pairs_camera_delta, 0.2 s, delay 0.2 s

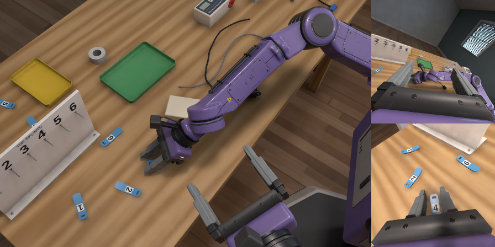R -94 99 944, -68 54 49, -28 -81 51, 34. L 58 78 574, -45 -68 58, 82 -57 -4, 94. Base. Camera 1669, 0 -53 -85

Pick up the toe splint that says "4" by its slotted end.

R: position x=+2 y=-2 z=-4 grip=-34 | L: position x=+0 y=+0 z=+2 | base forward=+0 left=+0 turn_left=+0.0
